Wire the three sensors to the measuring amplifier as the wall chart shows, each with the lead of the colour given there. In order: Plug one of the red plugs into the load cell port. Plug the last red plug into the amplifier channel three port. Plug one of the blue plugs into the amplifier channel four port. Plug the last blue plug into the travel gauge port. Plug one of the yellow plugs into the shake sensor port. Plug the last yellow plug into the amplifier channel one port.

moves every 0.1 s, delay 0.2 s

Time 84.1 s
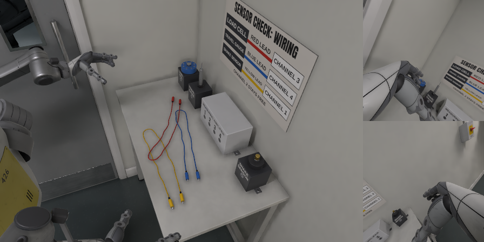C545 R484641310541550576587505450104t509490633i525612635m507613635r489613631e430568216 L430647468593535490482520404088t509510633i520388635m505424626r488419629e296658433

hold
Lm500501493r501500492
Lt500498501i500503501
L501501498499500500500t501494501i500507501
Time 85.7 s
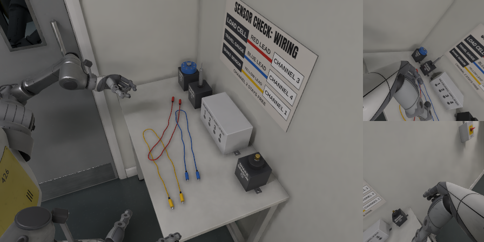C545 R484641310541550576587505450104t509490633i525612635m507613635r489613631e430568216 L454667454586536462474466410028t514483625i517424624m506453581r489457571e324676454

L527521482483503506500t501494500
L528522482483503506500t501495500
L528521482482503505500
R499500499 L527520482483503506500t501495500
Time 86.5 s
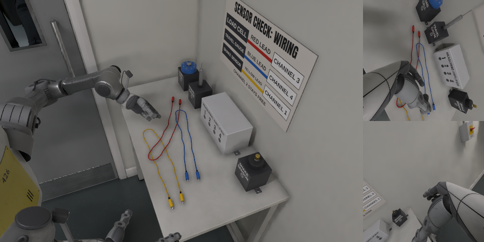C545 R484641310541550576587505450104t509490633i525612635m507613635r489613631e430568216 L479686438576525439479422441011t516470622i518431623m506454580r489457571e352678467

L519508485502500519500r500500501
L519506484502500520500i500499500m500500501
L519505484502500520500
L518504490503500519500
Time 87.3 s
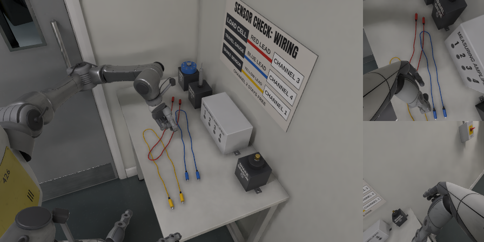C545 R484641310541550576586505450104t509490633i525612635m507613635r489613631e430568216 L495694429551563442525425439010t517469622i518430624m507453580r489456571e397662476

L498505531509492511500
L497506534512489507500
L496506534514487506500e505484502
L496506534514487506500e506481502
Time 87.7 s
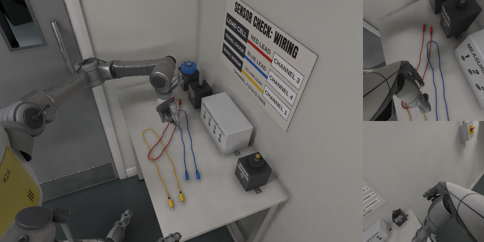C545 R484641311541550576587505450104t509490633i525612635m507613635r489613631e430568216 L495697442541578452545437436010t517469622i518430624m507453580r489456571e406657475

L495506534514487505500e506484501
L495507535514487505500e508484500
L495507535514487506500e510488499
L495506534514487506500e511491498
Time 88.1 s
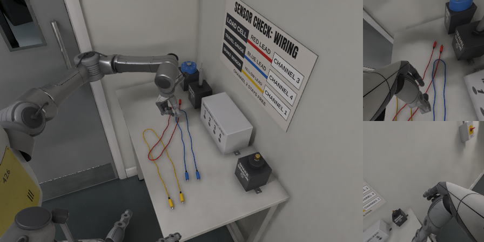C545 R484641310541550576587505450104t509490633i525612635m507613635r489613631e430568216 L494701459540588477562455436010t517469622i518430624m507453580r489456571e407650476

L495506534514487505500e512495497
L496506534514487505500e515493496
L495507534514487506500e517496495
L495507534514487506500e518499494
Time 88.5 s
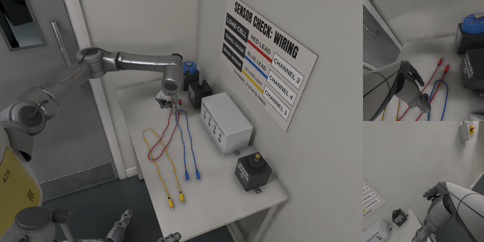C545 R484641310541550576587505450104t509490633i525612635m507613635r489613631e430568216 L492705476535594502577473442010t517469622i518430624m507453580r489456571e411645476

L495507534514487506500e519501493
L496507532513488505500e518502493
L496506528511490504500e517505493
L497504520509492503500e516504493
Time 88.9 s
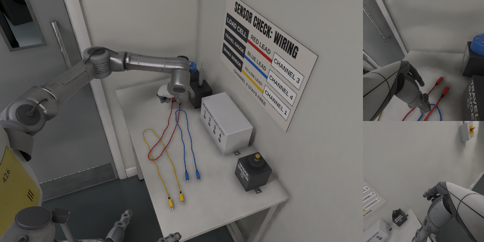C545 R484641310541550576587505450104t509490633i525612635m507613635r489613631e430568216 L490708492523594527589491455010t517469622i518430624m507453580r489456571e417643474

L498503512506495502500e512501495
L499501505504498501500e507498497
L498499501
hold
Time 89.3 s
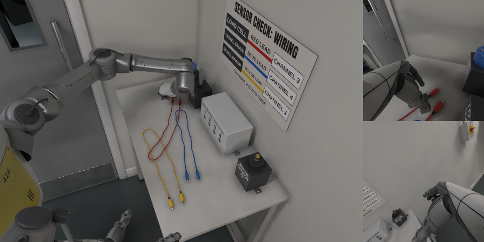C545 R484641310541550576587505450104t509490633i525612635m507613635r489613631e430568216 L488710501516591539593500464010t517469622i518430624m507453580r489456571e423643472

hold
hold
hold
hold
L499498498
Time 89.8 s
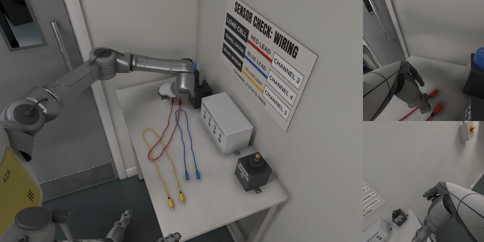C545 R484641310541550576587505450104t509490633i525612635m507613635r489613631e430568216 L488710501515590540593500464010t517469622i518430624m507453580r489456571e423643471

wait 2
L499499499
L499503502
L500508506
L501515509499499500500
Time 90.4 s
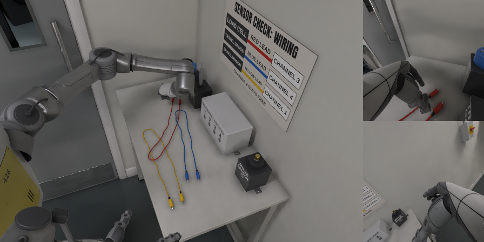C545 R484641310541550576587505450104t509490633i525612635m507613635r489613631e430568216 L488710501515590540593500464010t517469622i518430624m507453580r489456571e423643471

L502519511
L500517510500500500500
L497513508
L494508505
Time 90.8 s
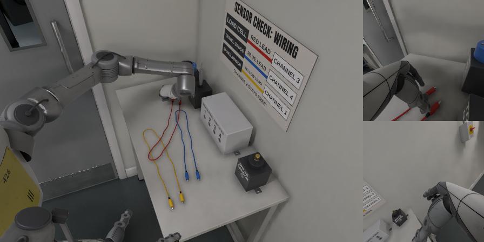C545 R484641310541550576587505450104t509490633i525612635m507613635r489613631e430568216 L489716505515591539594500465010t517469622i518430624m507453580r489456571e425646470

L492504503
L494503501
L497505500t500499500
hold
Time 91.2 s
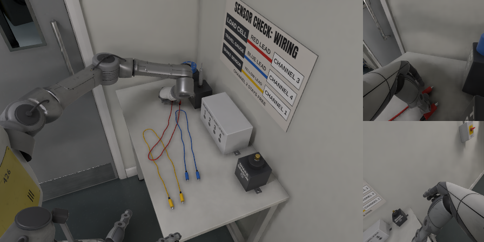C545 R484641310541550576587505450104t509490633i525612635m507613635r489613631e430568216 L487721508515591539593500465011t516469622i518430624m507453580r489456571e424648470

hold
hold
L500500499i499501501
Lt501496501i500504501
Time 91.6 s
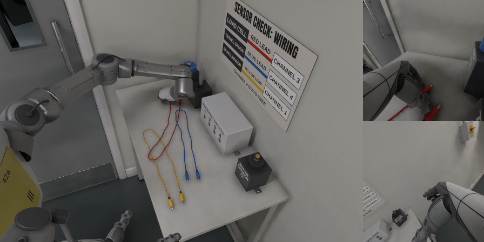C545 R484641310541550576587505450104t509490633i525612635m507613635r489613631e430568216 L487722508515591539593500464010t517468622i518431623m507453580r489456571e424649470

hold
Lt501495500i501505500
L499500499t501495500i501505500
Lt501495500i500505500
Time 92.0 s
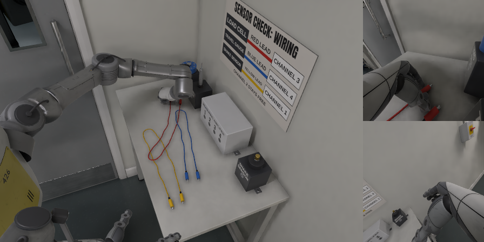C545 R484641310541550576587505450104t509490633i525612635m507613635r489613631e430568216 L487722508515591539593500465006t517465622i518433624m507453580r489456571e424649470

Lt500497499i500503498
L500500499t501489495i502511494m500500497r500500497
Lt502481491i504518489
Lt501482492m500500496r500500497
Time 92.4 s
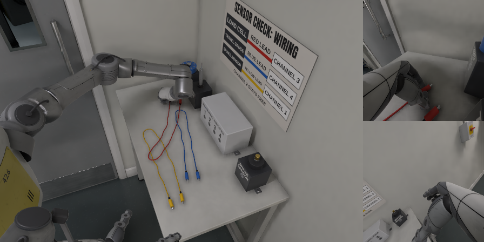C545 R484641310541550576587505450104t509490633i525612635m507613635r489613631e430568216 L487722508515591539593500464001t517463623i519436624m507453580r489456571e424648470

Lt500488496i502511495m500500497r500500497
Lt500493498i501507497m500500497r500500497
Lt500493498m500500497r500500497
Lt500493498m500500497r500499497
